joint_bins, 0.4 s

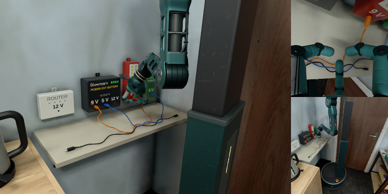R joints 42 -17 116 35 -85 64, 338 -153 109, 34 -36 -87, -45 -87 19, 25, tips 0 -21 136, 18 11 137, -18 10 136. Torso joints 837. Base. Camera -286 631 433, 56 -78 -29, -80 -59 5

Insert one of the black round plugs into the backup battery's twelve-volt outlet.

161 134 121 114 138 149 44 128 128 128 128 128 128 128 128 128 128 128 128 128
